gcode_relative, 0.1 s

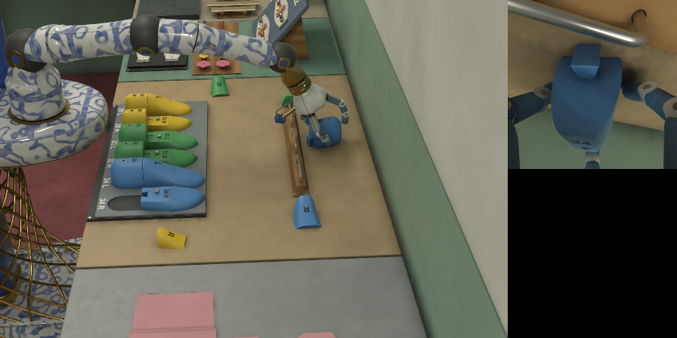R 820 -81 33, 51 3 -86, 20 97 16, 74, tips 0 -45 147, 39 23 146, -39 22 146. Base. Camera 565 -1792 1078, 3 83 -56, 100 -4 -2

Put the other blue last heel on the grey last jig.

G91 G1 X0.0 Y0.0 Z0.0 A0.0 B0.0 C0.0 S70.8
M100 (thumb) 0.0 2.8 -0.4
M100 (index) -1.9 -2.0 -0.2
M100 (middle) 1.9 -1.0 -0.2
